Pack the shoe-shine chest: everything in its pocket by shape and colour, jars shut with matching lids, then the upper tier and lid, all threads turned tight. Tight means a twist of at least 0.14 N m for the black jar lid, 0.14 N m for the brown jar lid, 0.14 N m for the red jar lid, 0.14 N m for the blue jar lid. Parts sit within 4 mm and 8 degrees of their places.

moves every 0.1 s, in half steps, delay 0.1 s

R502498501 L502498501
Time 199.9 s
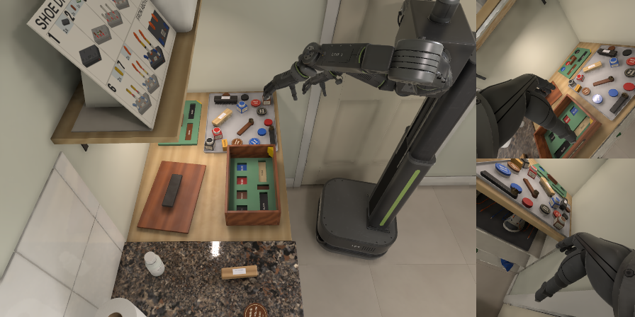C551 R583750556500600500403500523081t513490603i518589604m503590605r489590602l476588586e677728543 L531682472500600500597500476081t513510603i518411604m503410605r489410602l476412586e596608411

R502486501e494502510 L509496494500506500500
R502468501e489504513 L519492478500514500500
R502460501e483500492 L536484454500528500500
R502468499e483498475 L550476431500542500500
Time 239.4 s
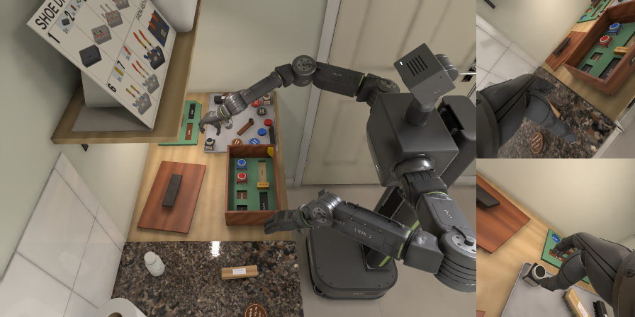C551 R462745490489599503403489523051t512508605i520571606m506571605r492534555l482533549e558689517 L528724367500600500597500474081t513510603i518411604m503410605r489410602l476412586e611664318

R496548509l501500501
hold
hold
hold
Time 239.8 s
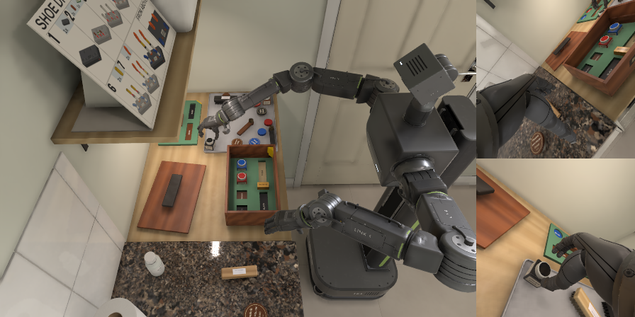C551 R460753492489599503404488525051t512508605i520571606m506571605r492533556l482533550e556695515 L528724367500600500597500474081t513510603i518411604m503410605r489410602l476412586e611664318

hold
hold
R502520501
R502540499501500502500
R502554499
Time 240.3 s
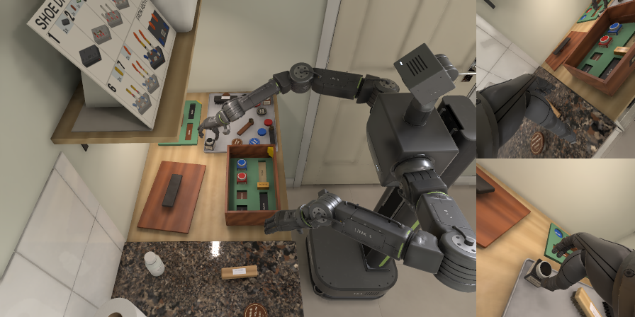C551 R460754492489599503404488525051t512508605i520571606m506571605r492533556l482533550e556696515 L528724367500600500597500474081t513510603i518411604m503410605r489410602l476412586e611664318

R502552501t500502500i500499500m500497500
R505538503t500508500i500493500m500495500
R504522501t500510500i500490500m500495500
Rt500504500i500494500m500495500
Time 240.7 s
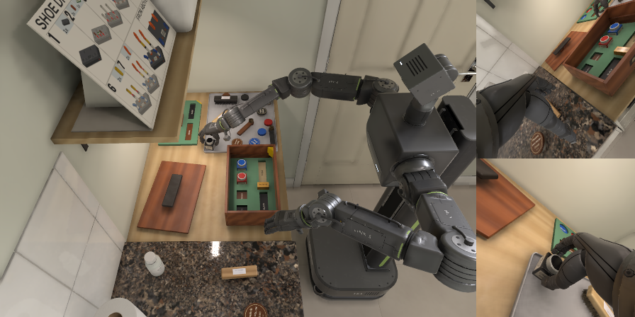C551 R460762492488599503404487525043t512512605i520567606m506568606r492533556l482533550e556701513 L528724367500600500597500474081t513510603i518411604m503410605r489410602l476412586e611664318

Ri500495500m500494500
Rt501502499i500496499m500498499
R502496501t501512498i499493499m500496499r500501498l500500499
R505476497500498500500t502521496i499491498m499494498r500500497l500500498e498482499
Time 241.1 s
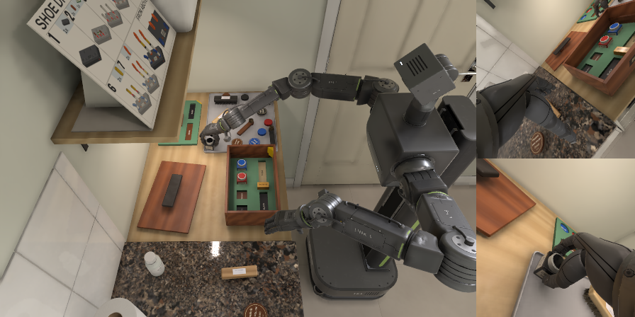C551 R460763492488599503404487525038t512513604i520563606m506564605r492533556l482533550e556702513 L528724367500600500597500474081t513510603i518411604m503410605r489410602l476412586e611664318

R509450487t502523495i499489498m499492498
R522424457501496502500i499488497m499491497r500500498l501500498
R535410427502494501500t502522494i499487497m500490497r500500498l501500498
R548406399503492503500r500500498
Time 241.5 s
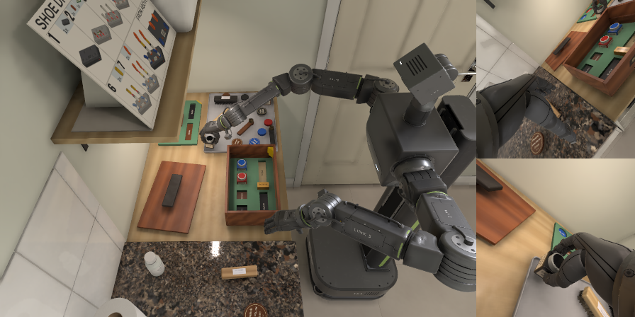C551 R462755488487599503404487523035t512515604i520563605m505563605r492534553l482533548e556697514 L528724368500600500597500474081t513510603i518411604m503410605r489410602l476412586e611664318

R554410383505490503500m500491498r500500498l500500498e500438477
R558418371505488503500e499442465
R560426367505488503500t502522495r500500498l500500498e496448452
R563440362503488503500e493460442
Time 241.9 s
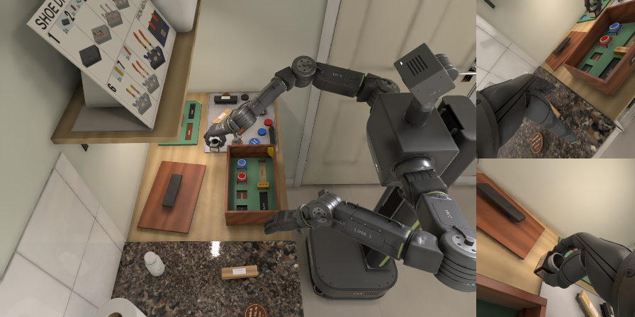C551 R470741468485599505403484517035t512516604i520563605m505563605r492533551l482533546e556687512 L528724367500600500597500474081t513510603i518411604m503410605r489410602l476412586e611664318

R564452357503488503500e493468432
R566470355505488503500t502520495i499489498m500492498r500501498l500501499e492478420
R566484355505488503500t502519496l500501499e491488411
R566500355505488503500t502518496m500493498e494498404
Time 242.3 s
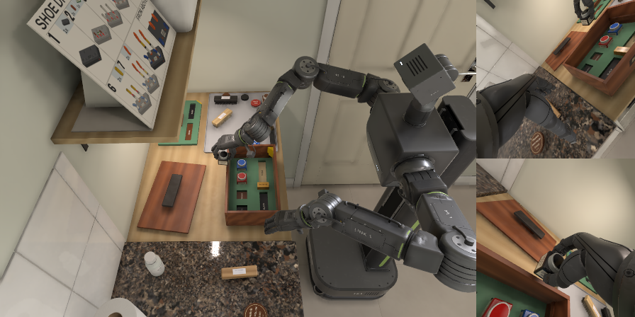C551 R480734444483598507402482510035t512515604i520562605m506563605r492534549l482534544e555680502 L528724367500600500597500474081t513510603i518411604m503410605r489410602l476412586e611664318

R564516357505488503500r500501499l500501499e497510400
R562542364503488503500i498490498e497532400
R557566376503488503500e495568408
R548588399503490503500t502519496i498489498m499492498r499501499e495600425
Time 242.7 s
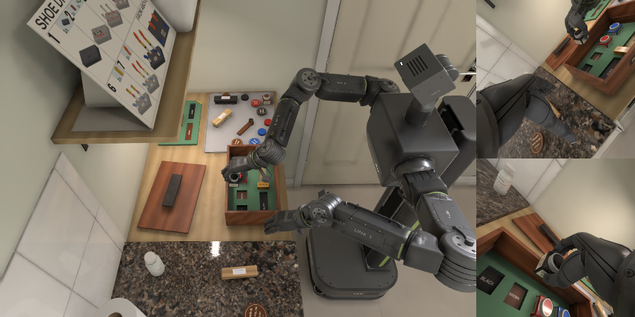C551 R490738420480598508402480503035t512515604i520563605m506563605r492535547l482535543e554681486 L528724367500600500597500474081t513510603i518411604m503410605r489410602l476412586e611664318

R536598425501492502500t503520495e496618443
R522590457e501608465
R512570482e504588483 Le496500499
R507542496t502522495i499487498m500491498r500501500e503556495
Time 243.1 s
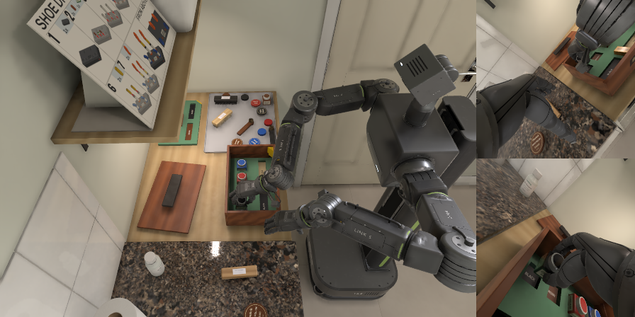C551 R495753408479597509402479499035t513515604i519563606m505563605r491535547l482535543e554698475 L528724367500600500597500474081t513510603i518411604m503410605r489410602l476412586e611664318

Ri499487497
R502504501501500502500
Rt501520495i499488497
Rt501519496i499489498m500493498
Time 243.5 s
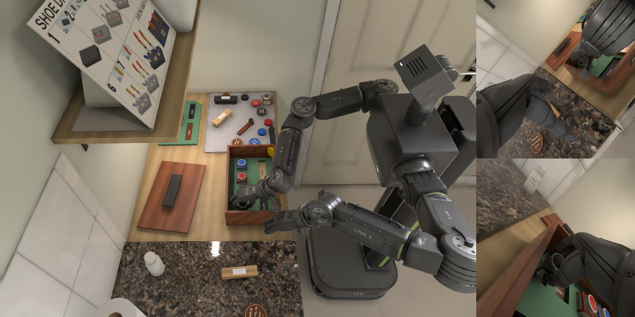C551 R495757407479597509402479499035t513515605i520562606m505563605r491536547l482535543e554705475 L528724367500600500597500474081t513510603i518411604m503410605r489410602l476412586e611665318

R503498503i499490498
R501502504499500498500
R500510506497502495500t501518496
R503512503e504524501
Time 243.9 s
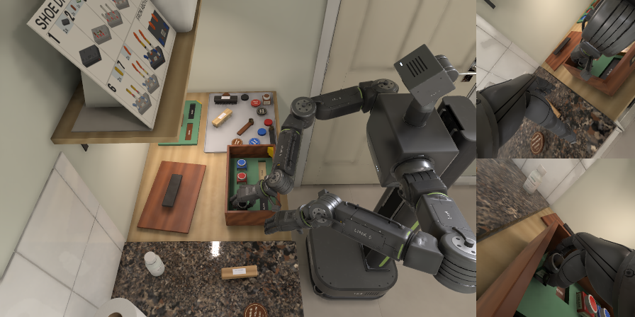C551 R495757407479597509402479499035t512515605i520562606m506563605r491536547l482535543e554705475 L528724367500600500597500474081t513510603i518411604m503410605r489410602l476412586e611665318

R508508500e504528499
R510502497498500499500t501519496
hold
R502502501495500497500t502520495i499489498
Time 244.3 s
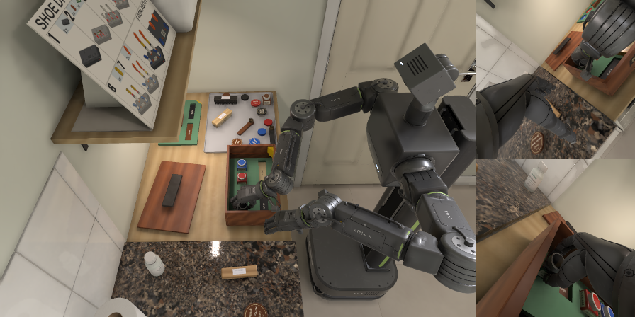C551 R496759407481598507402481500035t512515604i520563606m506563605r491536547l482535543e554708475 L528724367500600500597500474081t513510603i518411604m503410605r489410602l476412586e611664318

R499506504489500490500t502520495i499488498m500491498
R498512507486500485500t502521495
R494516510486500485500i499486497m499490497
R497516511489500490500
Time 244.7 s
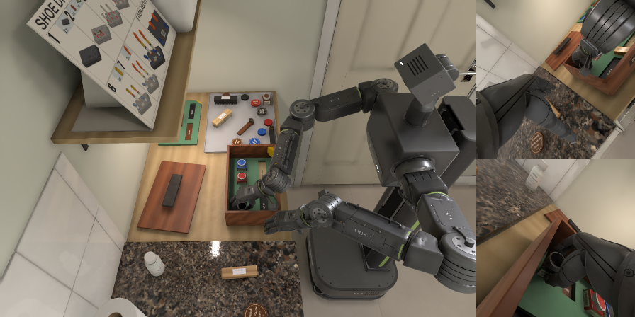C551 R496760407487599502401487501035t512516604i520564606m506564605r491536547l482535543e554709476 L528724367500600500597500474081t513510603i518411604m503410605r489410602l476412586e611664318

R498512509t501520495i499486497
R500508508
R500506508i498487497m500492498
hold
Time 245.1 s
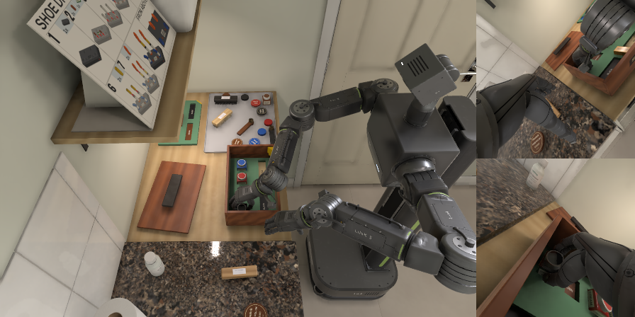C551 R495761407490599498401490501035t514516604i521563606m505563605r491536547l482535543e554711478 L529724367500600500597500474081t513510603i518411604m503410605r489410602l476412586e611664318

hold
R501492504
R501480502500500500500
R501470502t499521495i499486497m500491498
R502468501
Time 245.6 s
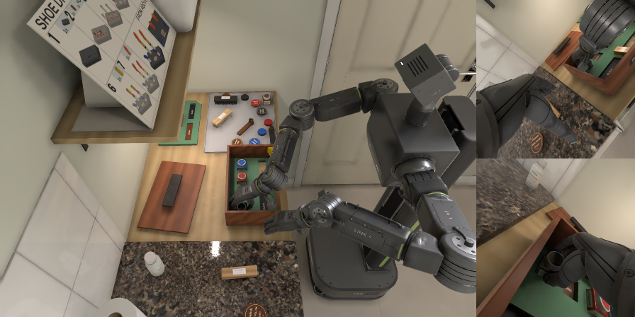C551 R495760407490600498400490501035t512516604i520563606m505563605r491536547l482535543e554710478 L528724367500600500597500474081t513510603i518411604m503410605r489410602l476412586e611664318

R504476499
R504486499
Rt503520496i498489498m499492498
Rt503519496
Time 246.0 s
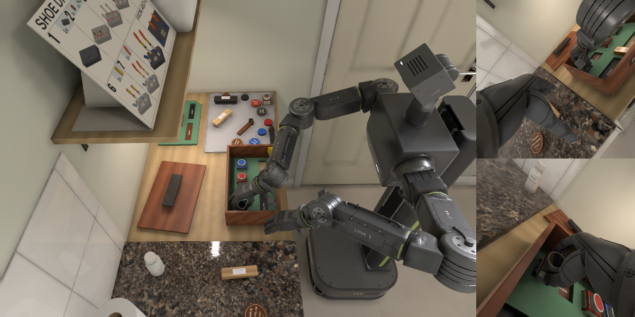C551 R495757407490599498401490501035t510516604i521562605m506563605r491536547l482535543e554709478 L528724367500600500597500474081t513510603i518411604m503410605r489410602l476412586e611664318

Rt504518496i498490498
Rm500493498
R503498503496500501500t504517496
R503498505492502502500t503519496
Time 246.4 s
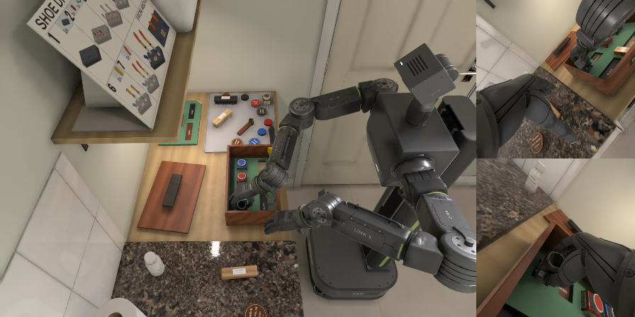C551 R495756407490599498401490501035t511515604i520563606m506563605r491536547l482535543e554709478 L528724367500600500597500474081t513510603i518411604m503410605r489410602l476412586e611664318

R504500507485504506500t503520495i499489498m499492498
R504500507477506508500t502522495i499488498
R503502510475506508500m499491498e498514533
R502502508477506506500i498488497e499512529
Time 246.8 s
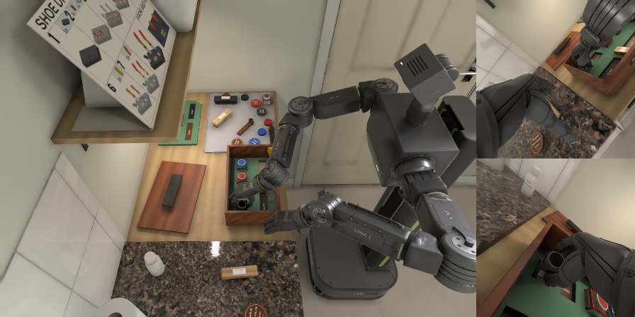C551 R495757408487599489401487505035t512515604i521563606m505563605r491536547l482535543e554710481 L528724367500600500597500474081t513510603i518411604m503410605r489410602l476412586e611664318

R502500508485504504500t503520495m500492498
R503500503490502503500
R503498503t503519496i499489498m500493498
Rt503520495m500492498
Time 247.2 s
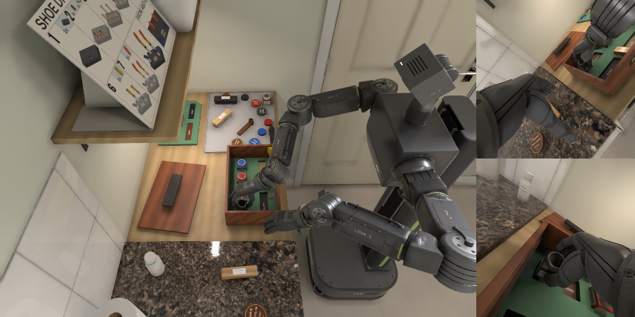C551 R495757408484597481401485508035t512515604i520563605m505563605r491536547l482535543e553712486 L528724367500600500597500474081t513510603i518411604m503410605r489410602l476412586e611664318

Rt503521495i499488498
hold
R502500501
R502506501502496499500t502519496
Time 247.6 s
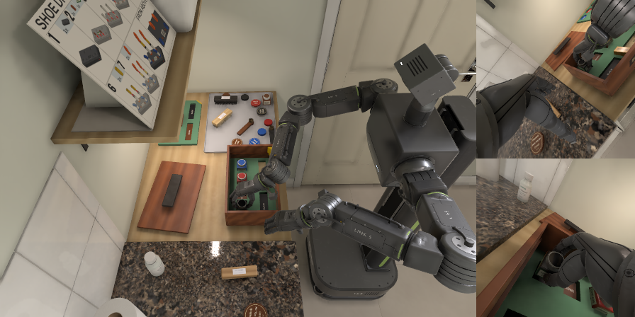C551 R495757408484597481401485508035t512515604i520563606m505563605r491536547l482535543e553712486 L528724367500600500597500474081t513510603i518411604m503410605r489410602l476412586e611664318

R504514501504492501500
R508512498504492501500
R511508495t502517496i499489498m500493498
hold
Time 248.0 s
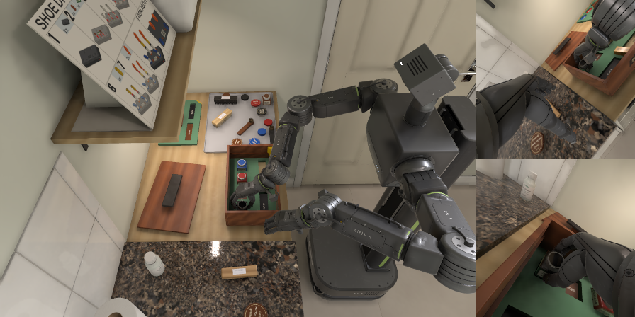C551 R496759408484597482401485504035t512515605i520563606m505563605r491536547l482535543e554712486 L528724367500600500597500474081t513510603i518411604m503410605r489410602l476412586e611664318

R506500498499500498500i498490498m500494498
R502504501494500491500
R500508506486500487500t503518496i498488497m500492498
R496514509486500485500t503520495i499487497m500491498
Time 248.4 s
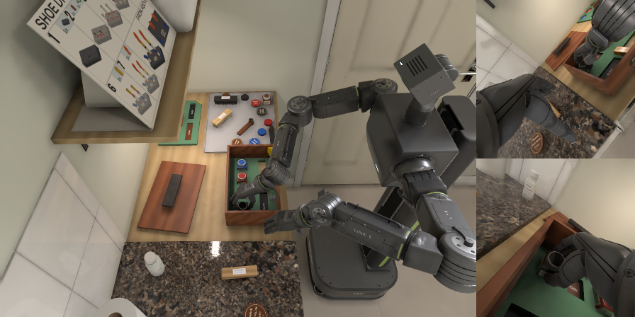C551 R496760407486597481401487504035t512516604i520563606m506564605r491536547l482535543e554713486 L528724367500600500597500474081t513510603i518411604m503410605r489410602l476412586e611664318

R496518509486500487500t503521495i499486497m499490498
hold
hold
R501500504
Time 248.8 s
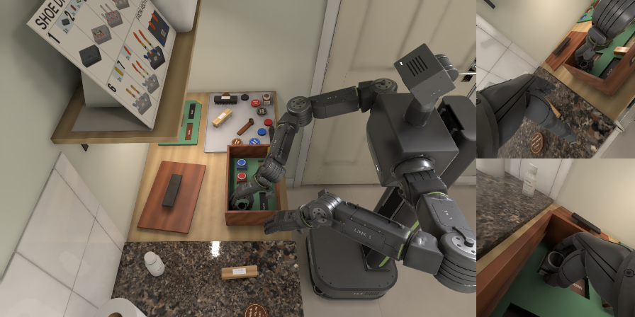C551 R495762408493596474400494505035t512516604i520563605m505564605r491536547l482535543e554715488 L528724367500600500597500474081t513510603i518411604m503410605r489410602l476412586e611664318

hold
Rt503520495i498488497m500492497
hold
Rt501510498i499494499m500496499
R502498501t499500500i501500500m500500501
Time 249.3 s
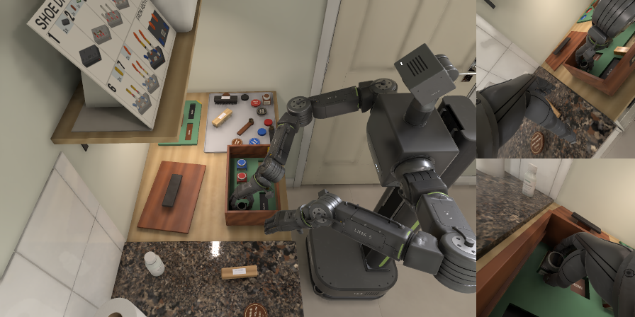C551 R495762408493596474400494505035t512516604i520563605m505563605r491536547l482535543e554715488 L528724367500600500597500474081t513510603i518411604m503410605r489410602l476412586e611664318

R502496501t500499500i501501500m500501500
Rt500499500i500502500m500502500
R502482501t500498500i500502500m500502500
R502458501t500498500i500503500m500503500
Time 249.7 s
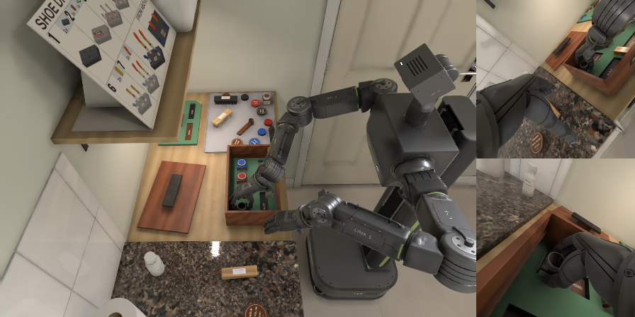C551 R495762408493596474400494505039t512513604i520565605m505565605r491536547l482535543e554715488 L528724367500600500597500474081t513510603i518411604m503410605r489410602l476412586e611664318

R502422501t500496500i500503500m500504500r500498502l500500501e492458502
R502388501t501497500r500498503l500498505e491440504
R498382517500502500500t501499500i500501500r500498503e491434513
R494400541501504498500r500499502e492432527
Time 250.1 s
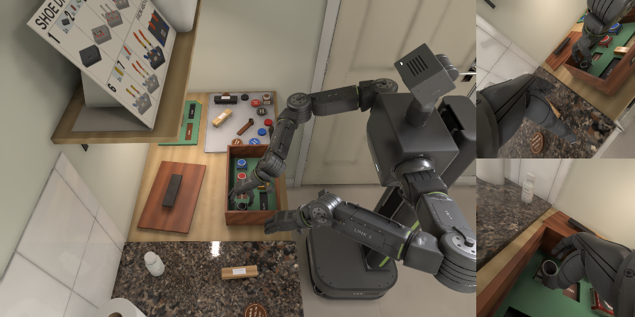C551 R495752408493596474400494505045t512510604i520568605m505568606r491535549l482534544e553710489 L528724367500600500597500474081t513510603i518411604m503410605r489410602l476412586e611664318

R488436580505510495500m500499500r500499502l501500502e497440550
R481466619507516494500e503442576 Le498500501
R475486649508522492500r500500502l501500501e509456591
R472494664508524492500m500499500r500500502l500500501e517456599
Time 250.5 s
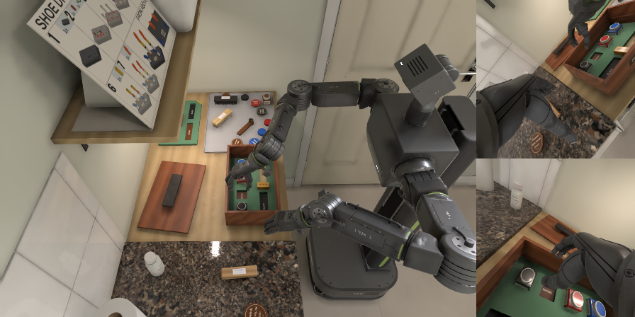C551 R493739418494597476401496510045t513511604i520568605m505569605r491533551l482533548e552699496 L528724367500600500597500474081t513510603i518411604m503410605r489410602l476412586e611664318

R471498669508524492500l500500501e523460595
R471498667509524494500r500500502l500500501e525470587
R471498667511524493500e527482580
R471498669511524493500e527494574
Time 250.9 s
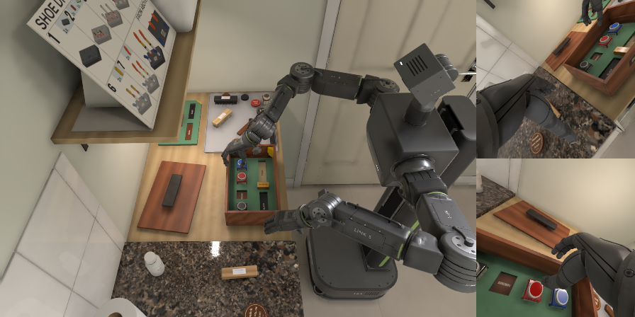C551 R488739446495598481403499523045t513511604i520568605m505568606r492533553l482533549e556692513 L528724367500600500597500474081t513510603i518411604m503410605r489410602l476412586e611664318

R471498669511524493500r500500501e530496569
R471498669511524493500e528498559
R471498667511524493500e528502553
R471498669511526495500e527504547
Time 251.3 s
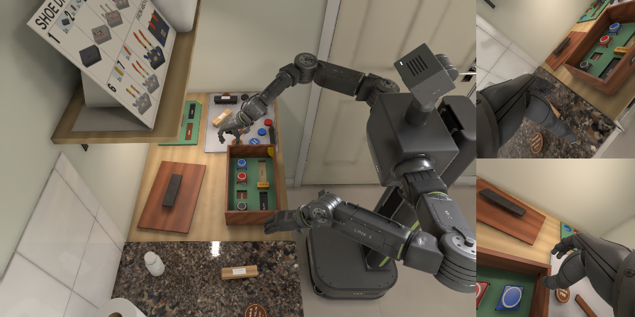C551 R483739474497599487407501536045t513511604i520568605m505568606r492533555l482533550e561691525 L528724367500600500597500474081t513510603i518411604m503410605r489410602l476412586e611664318

R471500669511526495500e525502539
R471500669511526495500e518504528
R471500667512524497500e511506520
R470504665510524497500e507508511
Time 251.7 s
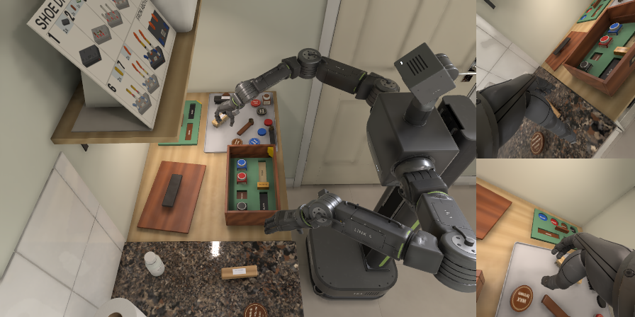C551 R478739502499600493413502550045t513511604i520568605m505568606r492533555l482533550e565692533 L528724368500600500597500474081t513510603i518411604m503410605r489410602l476412586e611664318

R474526647510522497500e502516501
R479558619508518498500
R487582578506512500500
R494586541
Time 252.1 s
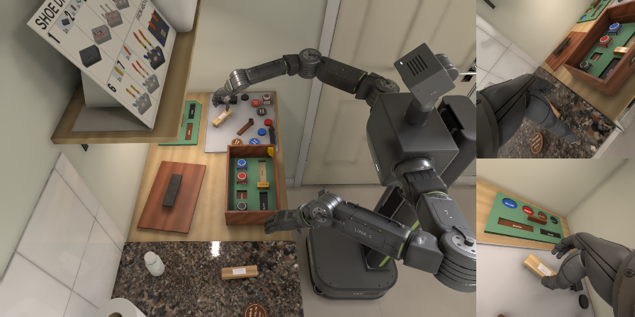C551 R473742528500600498420501560045t513511604i520568605m505568606r492533555l482533550e566694534 L528724368500600500597500474081t513510603i518411604m503410605r489410602l476412586e611664318

R500568515
R503540503
hold
hold
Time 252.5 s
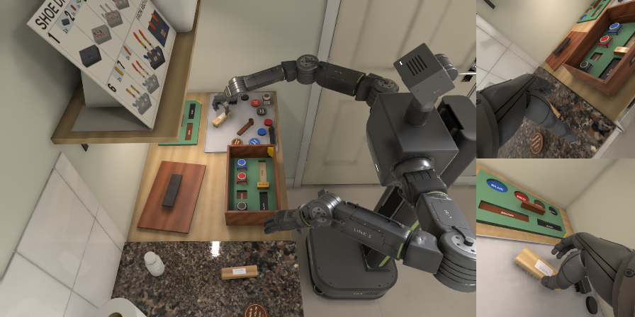C551 R472755533500600500422500562045t513511604i520568605m505568606r492533555l482533550e566700534 L528724368500600500597500474081t513510603i518411604m503410605r489410602l476412586e611664318

hold
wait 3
R501498498
hold
hold
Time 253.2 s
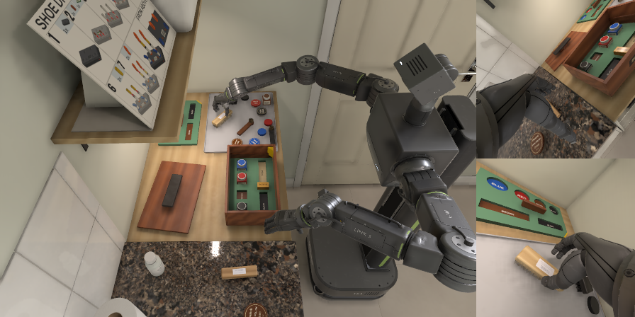C551 R472755533500600500422500562045t513511604i520568605m505568606r492533555l482533550e566700533 L528724368500600500597500474081t513510603i518411604m503410605r489410602l476412586e611664318

hold
R504514499
R504528501
R504538501
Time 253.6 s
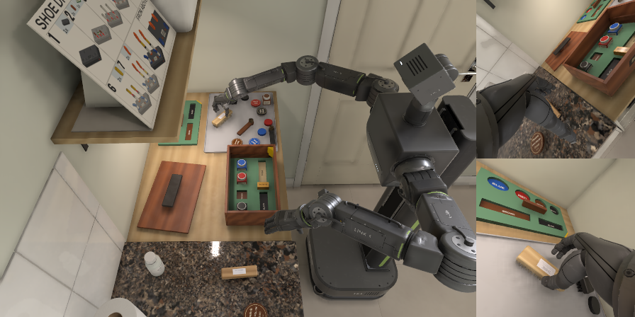C551 R472756533500600500422500562045t513511604i520568605m505568606r492533555l482533550e565701533 L528724368500600500597500474081t513510603i518411604m503410605r489410602l476412586e611664318

R502538501t500503500i500497500m500497500
R502528499502500499500t500508500i500492500m500495500
R502516499t500510500m500495500
Rt500504500m500495500
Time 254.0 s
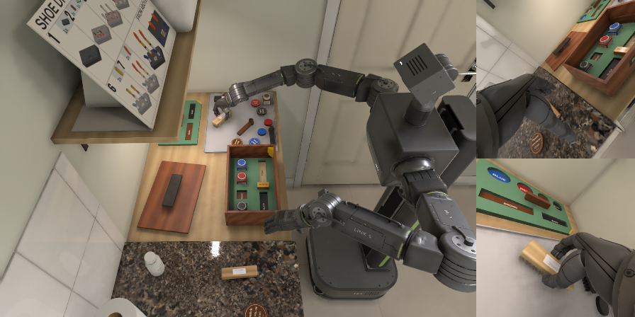C551 R472762533500600500422500562036t513515605i520563605m505564606r492533555l482533550e565704532 L528724368500600500597500474081t513510603i518411604m503410605r489410602l476412586e611664318

R504500499500500500500i500496500m500495500
Rt500503499i499497499m500498499
R502496499t501513497i499494498m500496498r500501499l501500499
R502476501t502521495i499492498m500493497r500500497l501500498
